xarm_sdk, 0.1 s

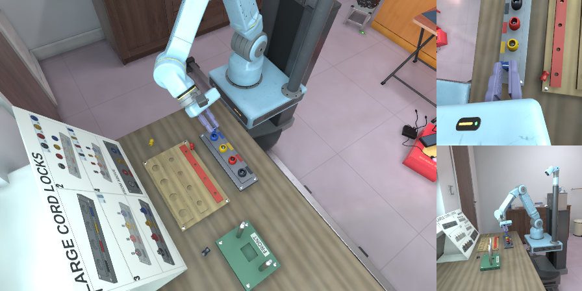R 427 291 69, -20 77 -61, 97 23 -2, 11. Base. Camera 682 671 695, -32 -43 -85, -83 55 4
arm.set_servo_cartesian([427.3, 291.0, 69.1, -178.5, -52.6, 102.3])
arm.set_gripper_position(136)
base.move(0.0, 0.0, 0.0)

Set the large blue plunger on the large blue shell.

arm.set_servo_cartesian([426.6, 293.4, 62.8, -177.9, -56.7, 103.1])
arm.set_gripper_position(83)
